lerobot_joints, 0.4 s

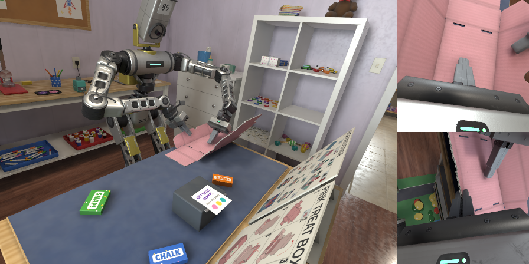R joints 57 41 -85 124 -146 56 -9, 401 -17 50, 44 50 -74, 86 1 51, 3. L joints 83 30 -109 77 -50 42 -67, 505 36 28, 0 -65 -76, -100 0 0, 0. Torso joints 341. Base. Camera 1021 -754 494, -55 73 -41, 76 64 11
{"right_j1.pos": 57.0, "right_j2.pos": 41.2, "right_j3.pos": -84.9, "right_j4.pos": 123.9, "right_j5.pos": -145.9, "right_j6.pos": 55.6, "right_j7.pos": -9.0, "right_grip.pos": 2, "left_j1.pos": 82.7, "left_j2.pos": 29.7, "left_j3.pos": -109.5, "left_j4.pos": 76.6, "left_j5.pos": -50.3, "left_j6.pos": 41.6, "left_j7.pos": -67.2, "left_grip.pos": 0, "t1.pos": 341.2, "forward.pos": 0.0, "left.pos": 0.0, "turn_left.pos": 0.0}

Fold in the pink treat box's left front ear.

{"right_j1.pos": 63.9, "right_j2.pos": 37.0, "right_j3.pos": -80.8, "right_j4.pos": 109.5, "right_j5.pos": -109.7, "right_j6.pos": 60.0, "right_j7.pos": -22.5, "right_grip.pos": 0, "left_j1.pos": 86.8, "left_j2.pos": 40.4, "left_j3.pos": -107.2, "left_j4.pos": 83.2, "left_j5.pos": -48.5, "left_j6.pos": 47.2, "left_j7.pos": -69.6, "left_grip.pos": 0, "t1.pos": 340.4, "forward.pos": 0.0, "left.pos": 0.0, "turn_left.pos": 0.0}
